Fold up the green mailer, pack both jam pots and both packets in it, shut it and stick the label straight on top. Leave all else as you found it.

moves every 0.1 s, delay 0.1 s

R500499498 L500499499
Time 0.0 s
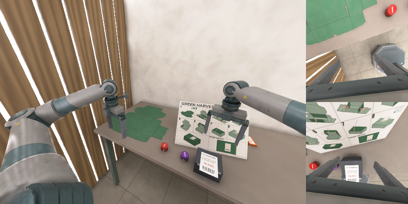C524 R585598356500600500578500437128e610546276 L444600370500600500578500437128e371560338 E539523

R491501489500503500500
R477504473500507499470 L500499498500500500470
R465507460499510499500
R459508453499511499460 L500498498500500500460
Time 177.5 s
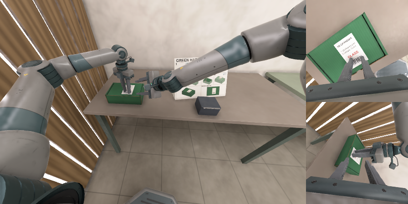C543 R472588380436550558490420559060e580505312 L449612401500600501588501452030e388547341 E513542

R500481499500500500514 L497469499
R500482498 L487449500e499475497
R501489498500500500518 L474439501500500500506
R501496498 L456443504
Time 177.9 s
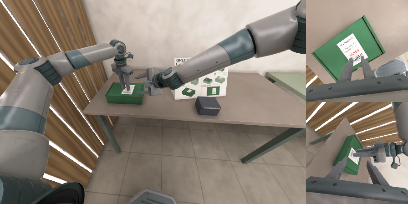C543 R472583379436550558490420559080e579500309 L447600401500600500588500452030e387540339 E513542

L442453506500500500540
L431463508500499500540
L431469507500499500540
L452479504500500501540
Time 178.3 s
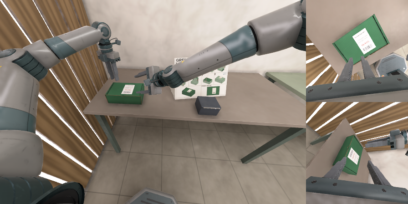C543 R472582380436551557490420559080e579500309 L426584403501600500588500453050e378536333 E513542

L477489501500500501515
hold
L501499499500500501500
hold
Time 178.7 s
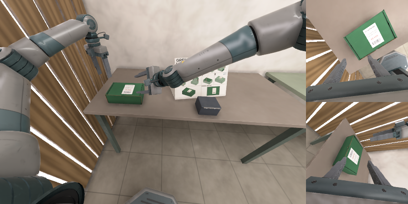C543 R472582380436550557490420559080e579500309 L417581404500600500588500453080e377535332 E513542

hold
hold
hold
hold
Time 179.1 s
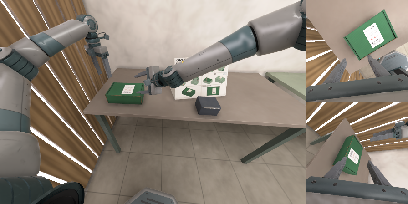C543 R472582380436550557490420559080e579500309 L417581404500600500588500453080e377535332 E513542

hold
hold
L501498499
hold
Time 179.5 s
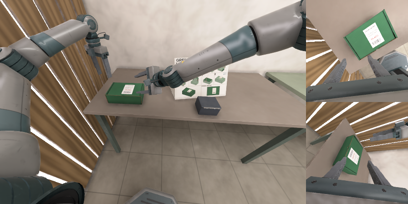C543 R472582379436550557490420559080e579500309 L417581404500600500588500453080e377535332 E513542

hold
hold
hold
hold
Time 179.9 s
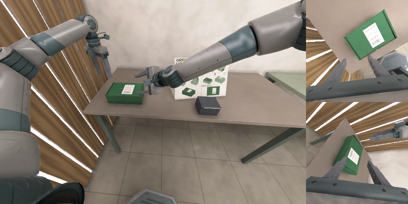C543 R472582380436550557490420559080e579500309 L417581404500600500588500453080e377535332 E513542

done
